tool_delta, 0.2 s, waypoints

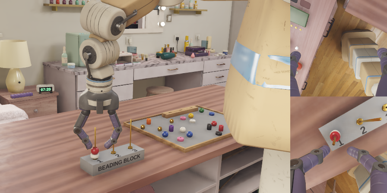R -103 329 802, -3 98 17, 98 0 18, 28, tips 0 -23 146, 0 22 147. L -259 103 442, 0 100 0, 35 0 94, 126, tips 0 75 146, 0 -74 147. Base. Camera 410, 1 25 97, 100 -4 0

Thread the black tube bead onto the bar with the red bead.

R497528481499498511499t500501500i500499500 L500500500500500500500 B500500500
